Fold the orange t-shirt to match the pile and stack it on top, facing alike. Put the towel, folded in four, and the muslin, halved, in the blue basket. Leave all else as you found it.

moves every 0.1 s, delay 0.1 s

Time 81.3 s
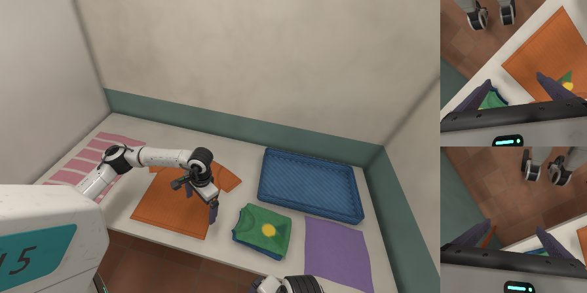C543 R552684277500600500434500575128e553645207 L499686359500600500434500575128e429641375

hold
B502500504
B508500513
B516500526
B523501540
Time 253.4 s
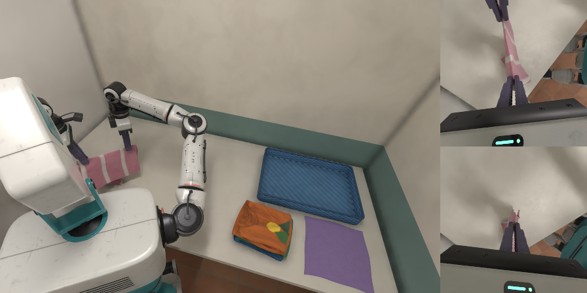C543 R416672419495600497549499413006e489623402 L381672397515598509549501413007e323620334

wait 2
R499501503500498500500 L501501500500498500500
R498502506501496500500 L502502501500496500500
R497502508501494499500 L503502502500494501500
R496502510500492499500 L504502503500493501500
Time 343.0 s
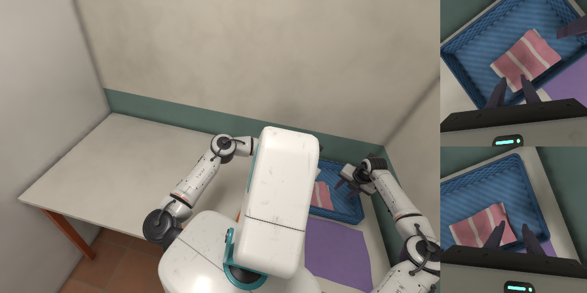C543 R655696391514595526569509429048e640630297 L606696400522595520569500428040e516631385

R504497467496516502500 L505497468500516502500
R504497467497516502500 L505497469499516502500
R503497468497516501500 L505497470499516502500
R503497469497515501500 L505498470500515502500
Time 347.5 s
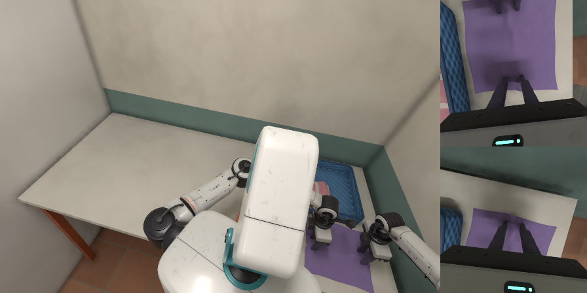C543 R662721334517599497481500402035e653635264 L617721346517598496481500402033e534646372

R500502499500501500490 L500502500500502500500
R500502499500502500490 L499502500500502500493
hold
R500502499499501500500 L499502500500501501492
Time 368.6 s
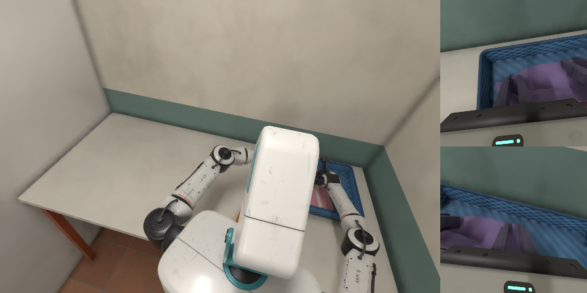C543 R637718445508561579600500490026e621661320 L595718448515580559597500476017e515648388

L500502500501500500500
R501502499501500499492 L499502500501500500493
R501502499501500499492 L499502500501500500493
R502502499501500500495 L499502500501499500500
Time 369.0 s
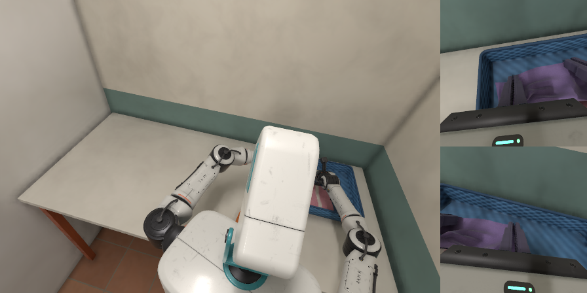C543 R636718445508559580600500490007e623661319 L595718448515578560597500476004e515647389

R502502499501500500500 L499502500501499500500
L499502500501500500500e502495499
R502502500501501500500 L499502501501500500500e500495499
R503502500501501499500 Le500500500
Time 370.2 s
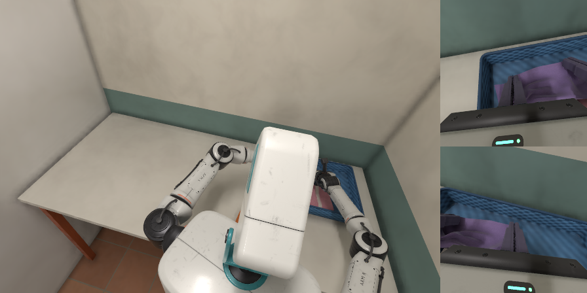C543 R636715445508556582600500490002e626659317 L596715448518575563596500473004e514645389

R500483496501500500500e507483495 L501483501503504499500
R500483494501500500500 L502482501503504499500
R501483494 L502482501503504499500
R501484495501500500500 L502483501503504499500
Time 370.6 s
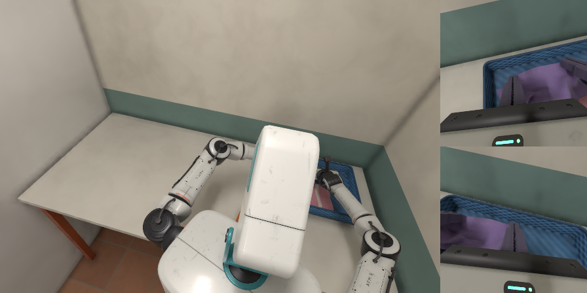C543 R636706443509554584599500490002e630651313 L597707448524572566594500466002e510639390

R501487496501500500500 L501485501503503499500
R501491496 L501489500
R500495498 L500495500501501500500
hold
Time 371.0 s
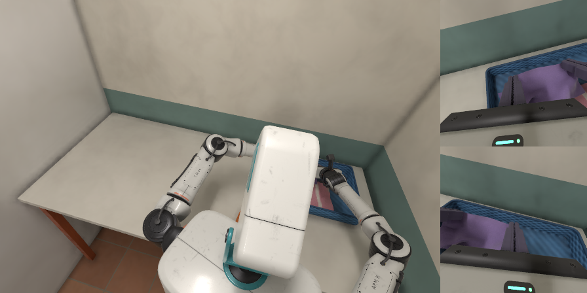C543 R636702441508553584599500490002e632648311 L598702448527569567593500463002e508637391

L500500501500500500500
hold
hold
hold
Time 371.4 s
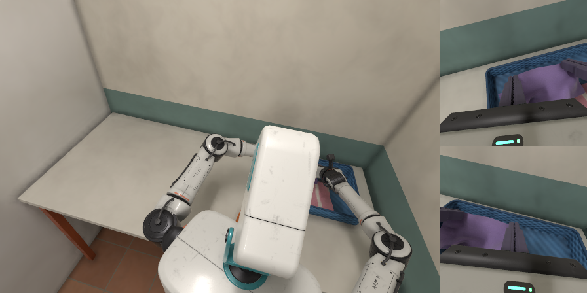C543 R636702441508553584599500490002e632648311 L598702449527569567593500463002e508637391

hold
R501492499501500500500 L500492499502500499500
R501483498502500500500 L501483499504501498500
R501474496503500499500 L501474500505501498500
R502471496504500499500 L501470500506501497500
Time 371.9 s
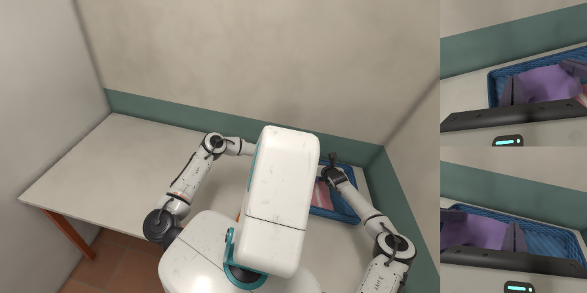C543 R636695440509551586599500490002e634645309 L598696448529565570593500462002e506634391

R502467496504500500500 L502467500507502497500
R502467496504500500500 L502467500508502497500
R503468497504500499500 L501469500507501497500
R503472499504500499500e502487494 L501472500506500497500
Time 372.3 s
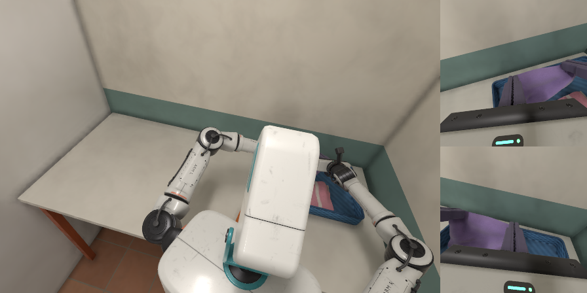C543 R637681439509545589600500490002e637640305 L599681448534556576591500460002e503628391

R503476501503500500500 L502475502505500498500
R504478503503500500500 L502477504505500498500e500490496
R505478505504500499500 L503479506505500498500
R505479507504500499500 L504480507505500498500
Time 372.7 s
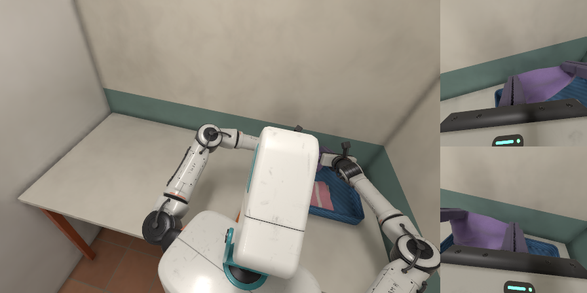C543 R638671440509540591600500491002e637637304 L600671450535549580591500459002e502624389

R505481509504500499500 L504480509505500498500
R506481510504500499500 L504480511504500498500
R506482511503500500500 L505482511504500498500
R506484511503501500500 L505484511504500498500
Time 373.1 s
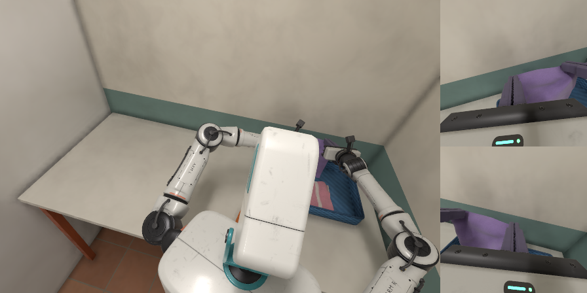C543 R640663444508536593600500491002e635636305 L601663453537543582591500459002e503623389

R506486510503501499500 L504486511503499499500
R505488509503500499500 L503487510503499499500
R504490507 L502490507
R503493505502501500500 L501493505502500499500
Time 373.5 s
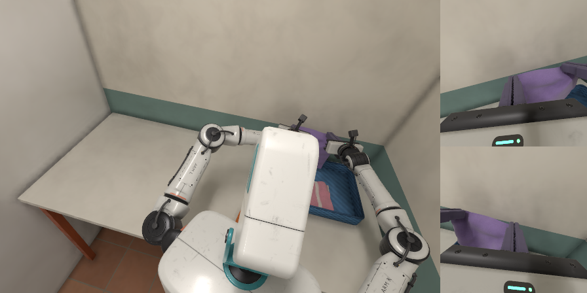C543 R642657448508532594600500491002e632637310 L603657458537538585592500460002e505623388

R502496503 L501496503
hold
hold
hold
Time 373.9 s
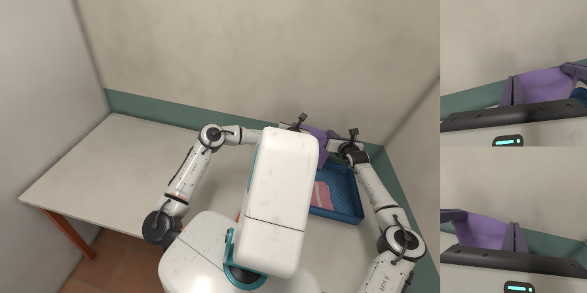C543 R642656449509531595600501490002e631637310 L604656459537537585592500460002e505623388

hold
hold
hold
hold
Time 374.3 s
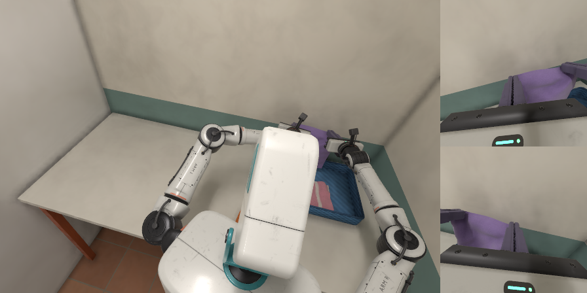C543 R642656449509531595600501490002e631637310 L604656459537537585592500460002e505623388

hold
hold
hold
hold
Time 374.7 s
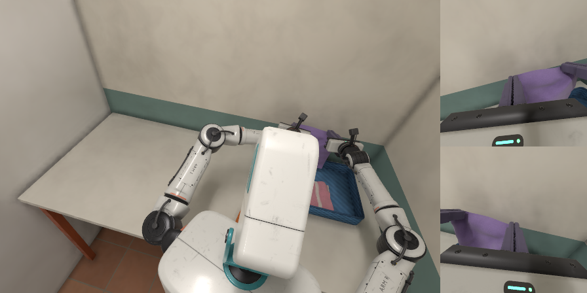C543 R642656449509531595600501490002e631637310 L604656459537537585592500460002e505623388

hold
hold
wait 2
R501502501 L500502502
R502504503 L500505503
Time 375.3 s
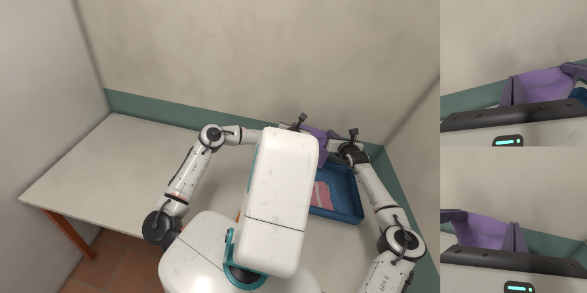C543 R642656449509531595600501490002e631637310 L604656459537537585592500460002e505623388

R502507504 L500507504
R502508504 L501508505
R502508504 L501509504
R502508503 L500509502
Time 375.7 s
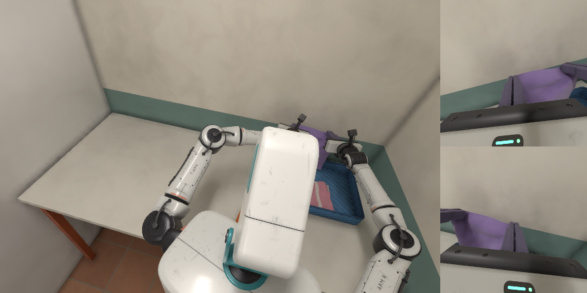C543 R643659451509531595600501490002e630639312 L604658460537537585592500460002e506625388

R500508499499500499500 L499508499
R499507495 L498507495499500501500
R498507490498500500500 L497507490497500502500e498495499
R497508486497500501500 L496508487496500502500e498493499
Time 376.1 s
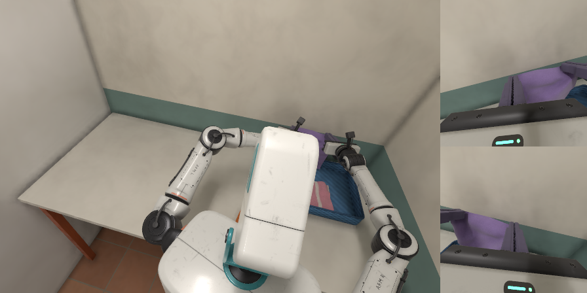C543 R642662450509531594600500490002e632640311 L604663459537539584591500459002e505625388

R496508483496500501500 L495508484496500502500
R496509482496500500500 L494509483495499502500
R496510482496500500500 L494509484495499503500
R496510483496500501500 L495510485495500503500
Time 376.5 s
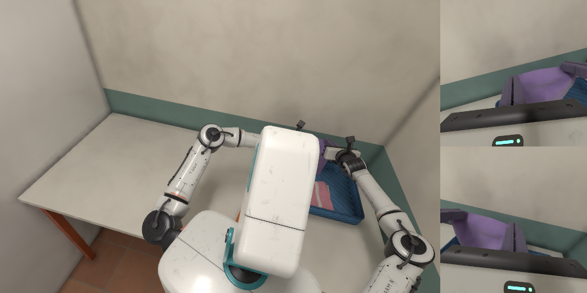C543 R641666443509536593600500491002e636636305 L602666452536545582592500460002e504623388

R496510484496500501500e507495489 L495510486496500502500
R497511486496501500500e505495490 L496511487496499502500
R498513486496501500500e505497491 L496512487495499503500
R498514486495500500500 L496513487495499503500
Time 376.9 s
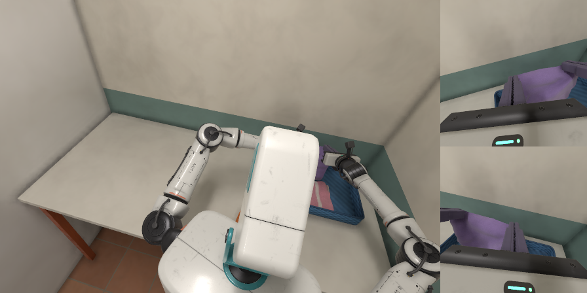C543 R639671436509541591600500490002e639635300 L600671446534552578592500460002e503623389

R497513487495500501500 L496514487495499502500
R497514487495500501500 L496514488495499502500
R498515487496500500500 L496514489495499503500
R498514488496500500500 L497515489495499503500
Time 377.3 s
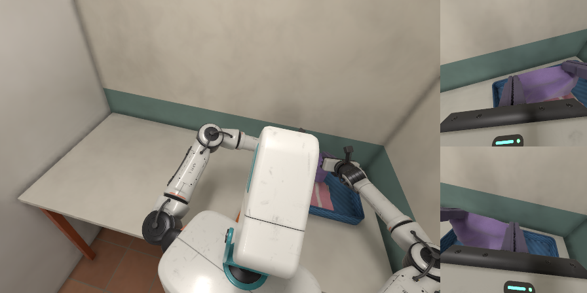C543 R638677431508547588600500491002e641635297 L599677440532558575592500461002e504624389

R499515489495501501500 L497515490495499503500
R498516490495501500500 L497516491495499502500
R498517491495500500500 L497516492495499502500
R499517491495500500500 L497515492496499503500
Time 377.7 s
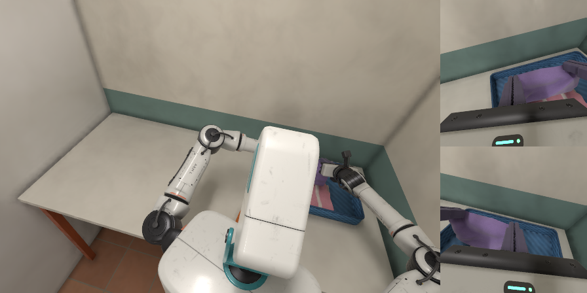C543 R637683426508552585600500490002e642636296 L598683436529565570592500462002e505626389

R499513493496500501500 L497513494496499502500
R500509495497500500500 L498510495497499501500
R500505497498500500500 L499505498
R501502498
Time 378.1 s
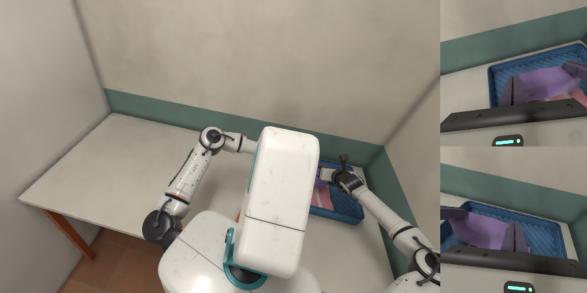C543 R636688424507557582600500491002e643636295 L597688433527569567593500463002e505627389

L500500500500500501500
hold
L499500501
R501501500 L499501501
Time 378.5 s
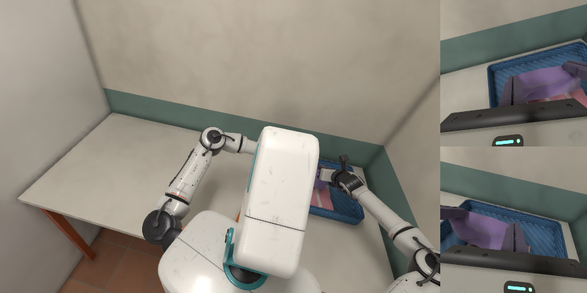C543 R636688424507557582600501491002e643636295 L598688433527569567593500463002e506627389

R501506501498501500500 L500506502499500500500
R501512501497501500500e496499507 L500512502498500501500
R502518502496500500500 L500517503497500502500
R501520503496500500500 L500521504496500502500e506508500
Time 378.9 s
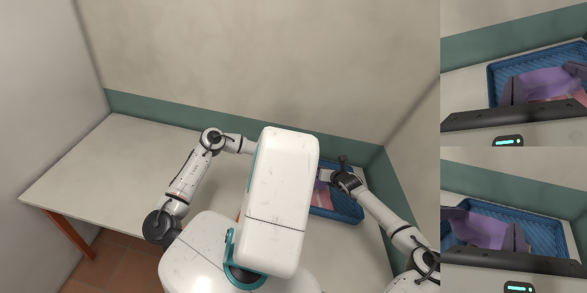C543 R636692424507559580600501490002e641637298 L598692433526571565593500463002e506630390

R501522503496500500500 L501522504496499502500
R502521504495500500500 L501521504497500502500
R502519505495500500500 L501520506496500502500
R502518506495501500500 L501518508496500502500
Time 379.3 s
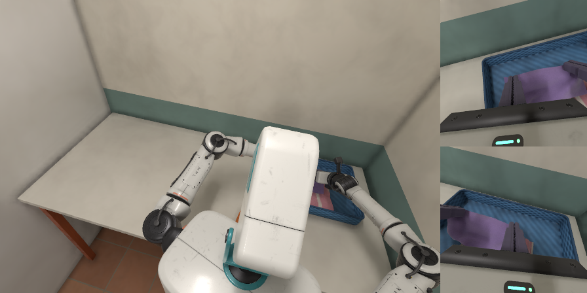C543 R637701426507565576600500491002e639641302 L598701435524576561593500463002e509634390

R503517508496501500500 L502517509496500502500
R503516509496500500500 L502516509496500502500
R503513508496500500500 L502513508497500501500
R503509506 L501510507498500501500
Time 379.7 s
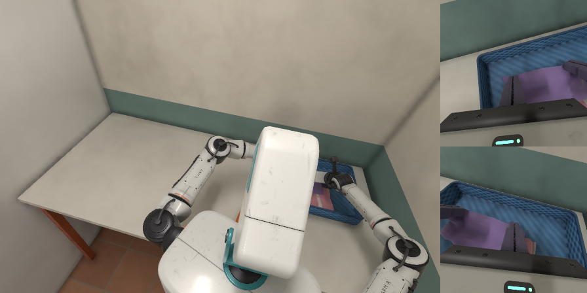C543 R637708429507569572600500491002e635646308 L599708439522580556593500463002e511639390

R502505503499500500500
hold
hold
hold
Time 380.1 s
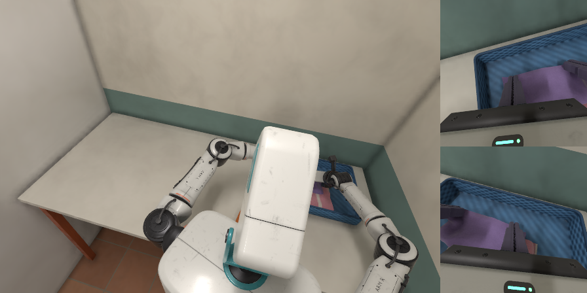C543 R638710431506571571600501491002e634647309 L599710440522581554593500463002e512640389

R501489501503500499500 L500490503503500499500
R502478503506500499500 L501479505506500498500
R502468505508500499500 L501469506509501496500
R502464506510500498500 L501464507510501496500
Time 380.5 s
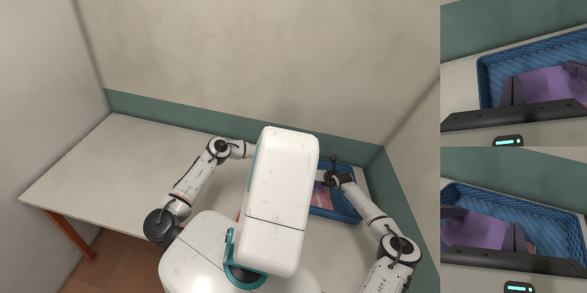C543 R638704431507566575600500491002e636644307 L600704441524577559593500462002e510636390

R502461507510501498500 L501463508510500496500
R503462507510501499500e503485493 L502464508510500496500
R503464509510500499500e501487496 L502466509509501496500
R504467511509500499500 L502468510509501496500
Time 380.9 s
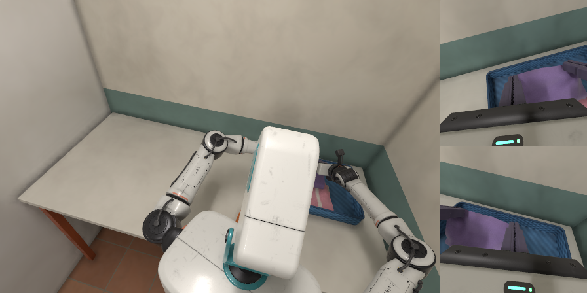C543 R639688435508554584599500490002e637638304 L600688444529565570592500461002e507630390

R504469512508500499500 L503469513509500496500
R505468514508500498500 L504470514508500497500e498490497
R505470515507500498500 L504471515507501497500e499489497
R504472515507500499500 L504472516507501497500
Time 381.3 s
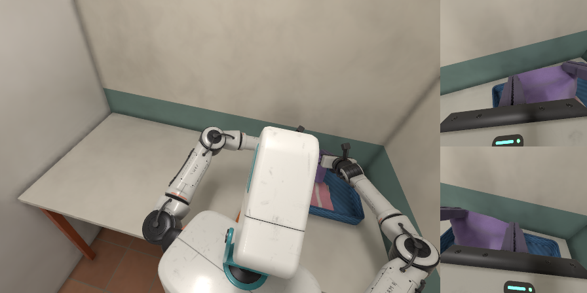C543 R640674440509544589600500491002e635637306 L602674450533555577592500460002e505625389

R505476515506500499500 L504476516507500497500
R505480515506500499500 L504480514507500497500
R505483515506501499500 L504484514506500497500
R505486514505501499500 L504487514505500497500
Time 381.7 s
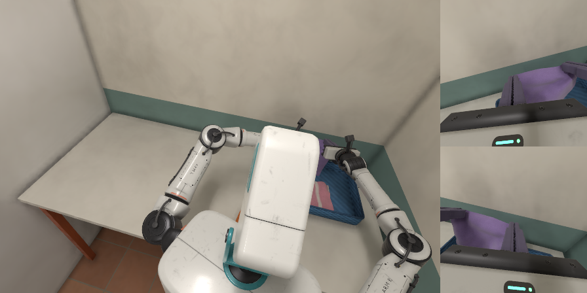C543 R642665447509536593600500491002e632638310 L603664456536545582592500460002e506624388

R505488515504500500500 L504489515505500498500
R505489515504500500500 L504489515505500498500
R505490514504500499500 L504490514504500498500
R504491513504500499500 L503491512503500498500
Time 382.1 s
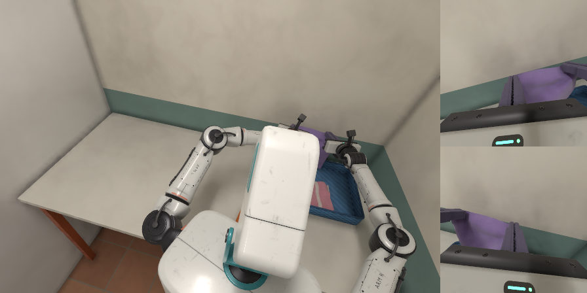C543 R643660453509531595600501491002e629641314 L605660462537539585592500460002e507625388

R503494510503501499500 L502494510503500499500
R503495507502501499500 L502496507502500499500
R502497504
L500499501
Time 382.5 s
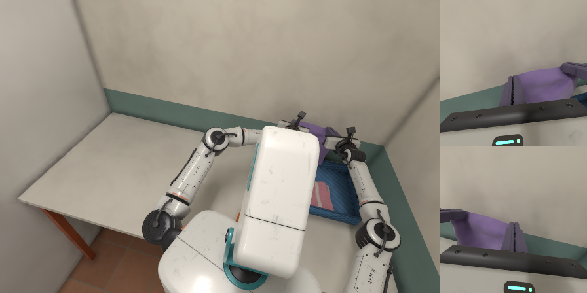C543 R644657457509526596600500490002e623644319 L606657467538534586592500460002e508626388

hold
hold
hold
hold
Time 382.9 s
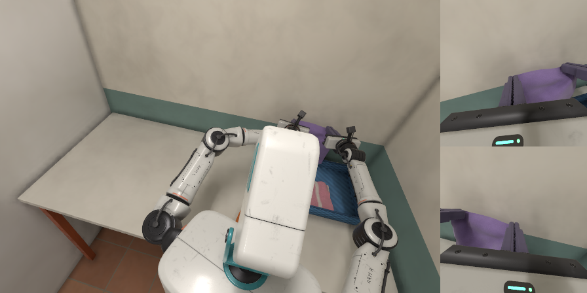C543 R644657457509526596600500490002e623644319 L606657467538534586592500460002e508626388

hold
hold
hold
hold
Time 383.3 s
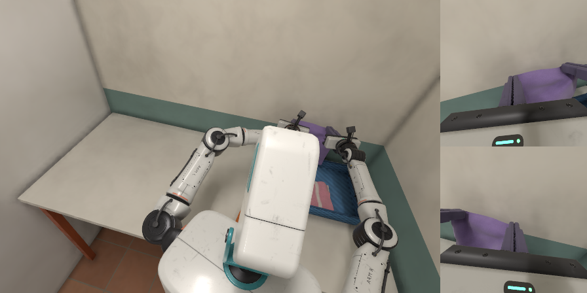C543 R644657457509526596600500490002e623644319 L606657467538534586592500460002e508626388

hold
hold
hold
hold
